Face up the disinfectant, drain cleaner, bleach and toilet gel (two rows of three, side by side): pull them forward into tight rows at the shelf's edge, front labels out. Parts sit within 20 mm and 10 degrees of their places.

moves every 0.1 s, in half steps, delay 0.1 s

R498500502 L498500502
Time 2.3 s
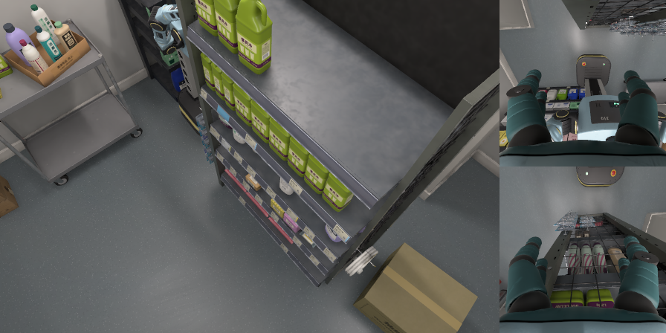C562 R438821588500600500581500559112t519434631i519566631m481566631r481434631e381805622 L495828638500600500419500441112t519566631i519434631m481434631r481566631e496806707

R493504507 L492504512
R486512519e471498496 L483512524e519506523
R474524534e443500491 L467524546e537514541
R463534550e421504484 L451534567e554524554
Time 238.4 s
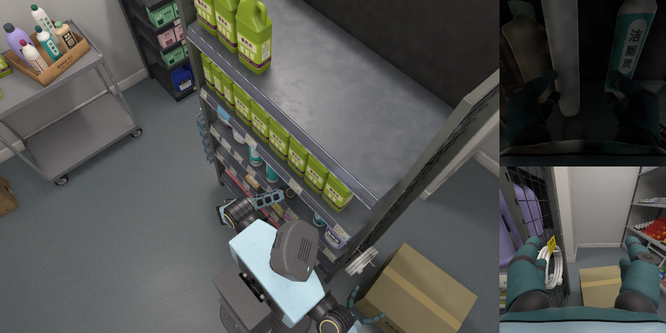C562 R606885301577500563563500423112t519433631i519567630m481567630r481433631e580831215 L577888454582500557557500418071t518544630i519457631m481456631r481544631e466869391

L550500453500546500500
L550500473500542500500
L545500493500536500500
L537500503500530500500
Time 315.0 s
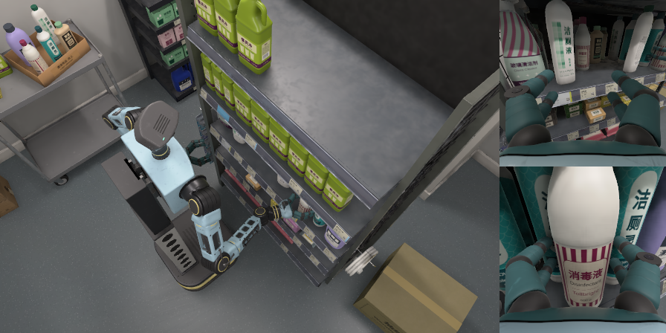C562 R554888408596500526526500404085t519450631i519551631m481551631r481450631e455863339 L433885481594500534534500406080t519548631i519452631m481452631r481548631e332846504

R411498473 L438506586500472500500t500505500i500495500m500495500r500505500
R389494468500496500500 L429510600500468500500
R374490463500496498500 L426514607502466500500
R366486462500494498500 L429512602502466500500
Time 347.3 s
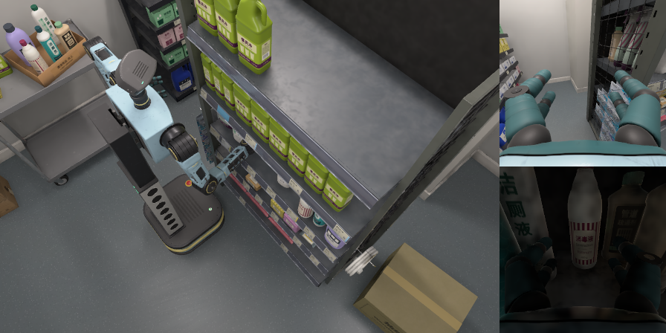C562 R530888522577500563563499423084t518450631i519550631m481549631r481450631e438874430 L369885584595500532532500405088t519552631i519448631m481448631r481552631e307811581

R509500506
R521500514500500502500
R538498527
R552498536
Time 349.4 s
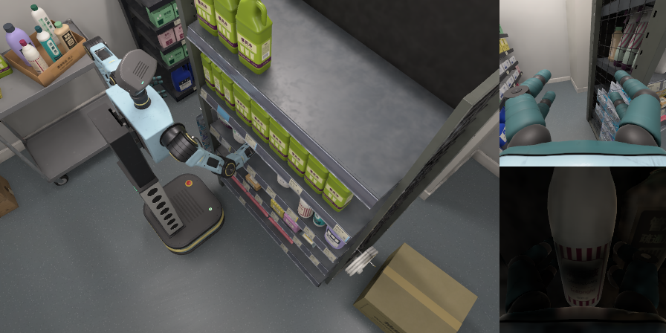C562 R549888536578500563563500422066t518459631i519541631m481541631r481458631e459865446 L369885584595500532532500405088t518552631i519448631m481448631r481552631e307811580

R500486498
R499484496t500524496
Rr500536492
hold
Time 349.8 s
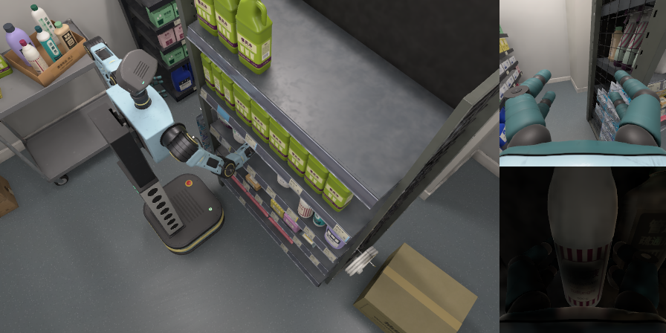C562 R550887536578501563563500422065t518460631i519541631m481541631r481459631e458866446 L369885584595500532532500405088t518552631i519448631m481448631r481552631e307811580

hold
R498492498
hold
hold
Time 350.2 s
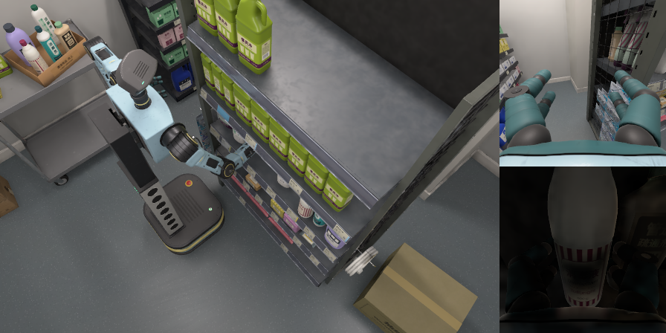C562 R549886536578501563563500422065t518460631i519541631m481541631r481459631e458866445 L369885584595500532532500405088t519552631i519448631m481448631r481552631e307811580

hold
R488496490
R474496481
R459496470502498500500
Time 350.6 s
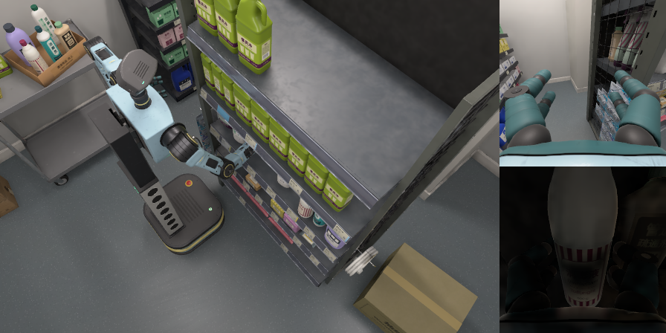C562 R549886536578501563563500422065t518460631i519541631m481541631r481459631e457866445 L369885584595500532532500405088t519552631i519448631m481448631r481552631e307811580

R447496460502496498500
R444494456
R446494458500496498500
R454494467
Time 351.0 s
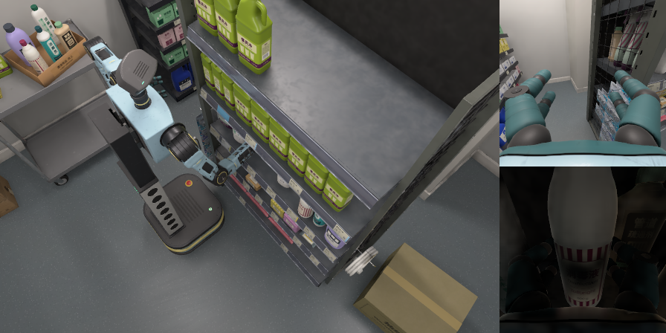C562 R541886530577500564564500423065t518460631i519541631m481541631r481459631e449871439 L369885584595500532532500405088t518552631i519448631m481448631r481552631e307811580

R464496473
R476504483
R487512488t500518498i500472495m500471495r500528495e515494474
R495512495t500506500i500490500m500490500r500510500e524492479
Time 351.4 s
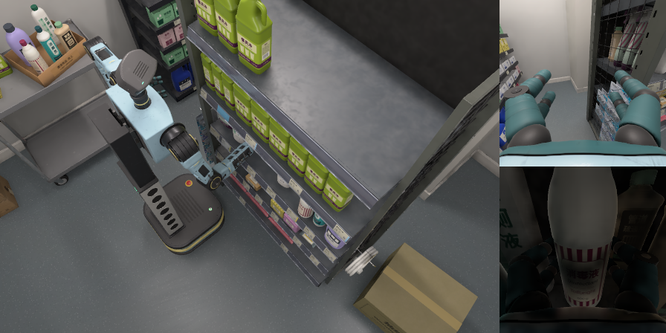C562 R535886526576500565565500424065t518460631i519541631m481541631r481459631e442873435 L369885584595500532532500405088t518552631i519448631m481448631r481552631e307811580

R499508496t500499500i500501500m500501500r500499500e520494488
Rt500497500i500503500m500503500r500497500e507498496
Rt500496500i500505500m500505500r500495500
Rt500489500i500511500m500511500r500489500
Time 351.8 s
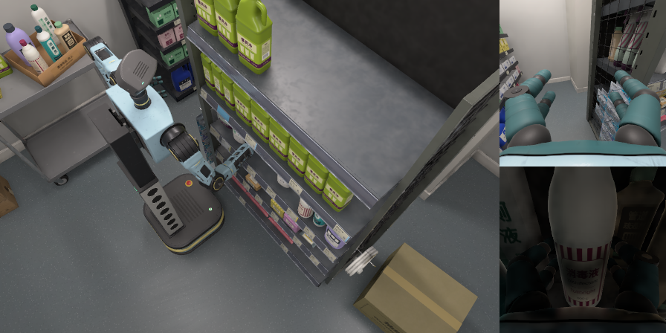C562 R535888526576500565565500424071t518457631i519544631m481544631r481456631e445872432 L369885584595500532532500405088t518552631i519448631m481448631r481552631e307811580

Rr500491500
Rt500494500i500506500m500506500r500494500
hold
hold
hold
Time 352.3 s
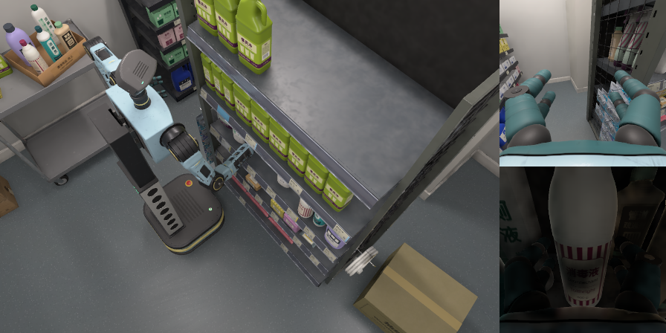C562 R535888526576500565565500424089t518447631i519552631m481553631r481448631e445872432 L369885584595500532532500405088t518552631i519448631m481448631r481552631e307811580

hold
R489498486
R474498473
R453498452502498502500
R436498438
R420498420
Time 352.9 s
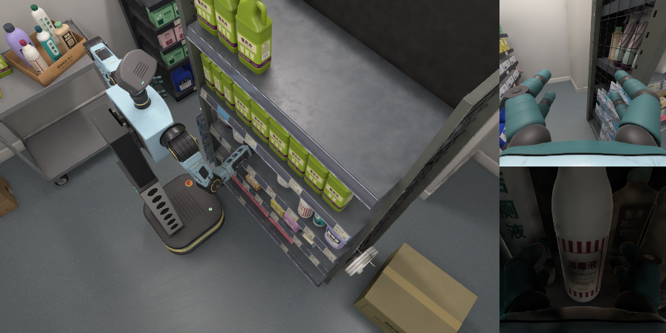C562 R532888523576500565565500424089t518447631i519552631m481553631r481448631e442873429 L369885584595500532532500405088t518552631i519448631m481448631r481552631e307811580

R408498411
R401498404
R396498403
R392498404
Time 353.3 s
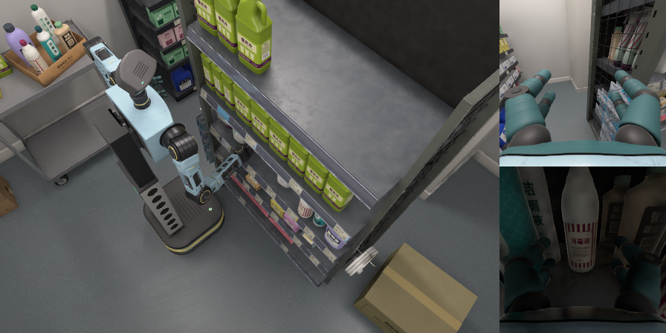C562 R518888510575501566566501425089t518447631i519552631m481553631r481448631e430871415 L369885584595500532532500405088t518552631i519448631m481448631r481552631e307811580

R389498409
R381498420
R376498432502502498500
R368498454
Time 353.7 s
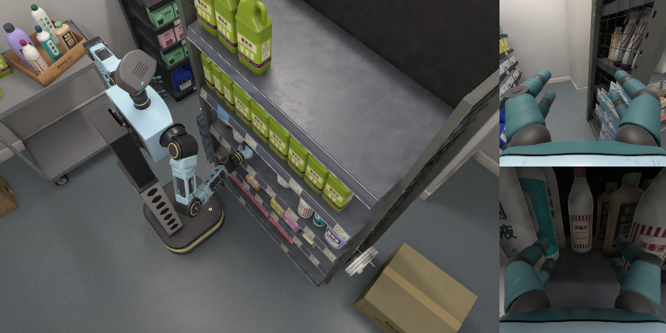C562 R501888495575501566566501425089t518447631i519552631m481553631r481448631e421863397 L369885584595500532532500405088t518552631i519448631m481448631r481552631e307811580

R363498477t500499501i500501500m500501500r500499500
R362498502502502500500
R365498520
R377498529502502500500
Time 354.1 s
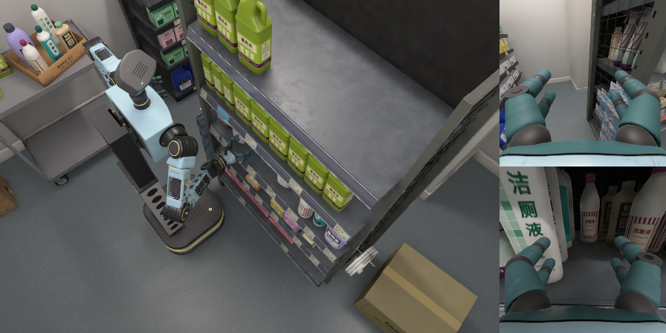C562 R479888490576501565565500424090t518446631i519553631m481553632r481447631e411855390 L369885583595500532532500405088t518552631i519448631m481448631r481552631e307811580

R392498532500502498500
R414498528
R433500522
R458500515502500500500
